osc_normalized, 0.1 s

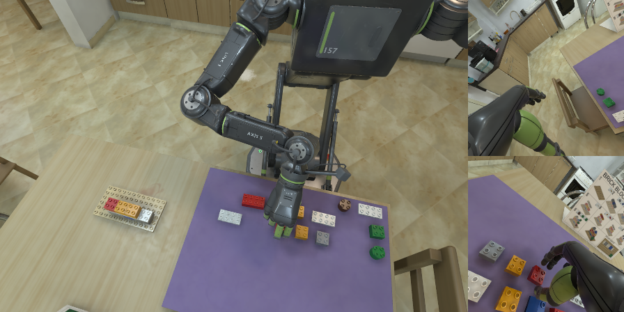R 510 -132 55, 0 -1 -100, 98 -22 0, 39, tips 15 20 125, 23 74 125, 6 74 125, -10 40 66, -21 39 60. L 446 286 304, 0 -1 -100, -100 0 0, 96, tips 15 12 123, 21 -106 124, 4 -106 125, -13 -107 122, -28 -104 102. Base. Camera 746 -232 738, -53 -7 -85, -11 99 -1

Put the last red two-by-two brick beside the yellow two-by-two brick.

[0.013, 0.000, -0.025, 0.000, 0.000, 0.000, 0.19, 0.000, 0.000, 0.000, 0.000, 0.000, 0.000, 0.000, 0.000, 0.000, 0.000, 0.000, 0.000, 0.000, 0.000, 0.000, 0.000, 0.000, 0.000, 0.000, 0.000, 0.000, -1.00, 0.000, 0.000, 0.000, 0.000, 0.000, 0.000, 0.000, 0.000, 0.000, 0.000, 0.000, 0.000, 0.000, 0.000, 0.000, 0.000, 0.000, 0.000]
